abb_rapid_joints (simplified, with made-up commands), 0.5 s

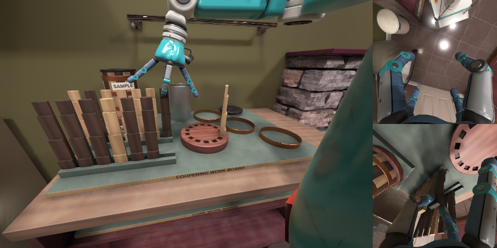R joints 70 79 -63 114 -82 73 87, 446 -291 181, 14 22 -96, -80 60 2, 6, tips 0 -9 124, 96 0 109, 0 11 124, -93 0 112. L joints 80 100 -56 130 -65 94 -101, 314 359 282, 1 -1 -100, -89 -46 0, 102, tips 0 58 123, 58 0 123, 0 -58 123, -58 0 123. Torso joints 450. Base. Head -46 26. Camera 140 -66 255, 62 -65 -43, -72 -69 0
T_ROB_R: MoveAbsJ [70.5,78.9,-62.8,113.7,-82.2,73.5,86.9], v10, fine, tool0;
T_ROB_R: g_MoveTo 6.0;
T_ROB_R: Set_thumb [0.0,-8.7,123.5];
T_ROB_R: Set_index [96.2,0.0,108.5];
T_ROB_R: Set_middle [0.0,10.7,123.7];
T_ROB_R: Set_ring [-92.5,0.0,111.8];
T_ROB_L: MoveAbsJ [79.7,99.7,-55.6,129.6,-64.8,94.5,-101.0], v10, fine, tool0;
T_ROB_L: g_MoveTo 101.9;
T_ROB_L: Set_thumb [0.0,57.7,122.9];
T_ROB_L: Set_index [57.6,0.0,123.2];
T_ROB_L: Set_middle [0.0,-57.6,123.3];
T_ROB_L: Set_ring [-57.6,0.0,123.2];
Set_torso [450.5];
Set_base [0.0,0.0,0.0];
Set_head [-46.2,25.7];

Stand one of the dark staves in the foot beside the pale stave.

T_ROB_R: MoveAbsJ [71.7,79.4,-61.9,113.3,-80.5,75.2,86.1], v30, fine, tool0;
T_ROB_R: g_MoveTo 0.0;
T_ROB_R: Set_thumb [0.0,13.4,106.2];
T_ROB_R: Set_index [91.3,0.0,112.5];
T_ROB_R: Set_middle [0.0,-21.0,97.3];
T_ROB_R: Set_ring [-88.0,0.0,115.2];
T_ROB_L: g_MoveTo 102.3;
T_ROB_L: Set_thumb [0.0,57.8,122.6];
T_ROB_L: Set_index [58.0,0.0,123.9];
T_ROB_L: Set_middle [0.0,-58.0,123.9];
T_ROB_L: Set_ring [-58.0,0.0,123.9];
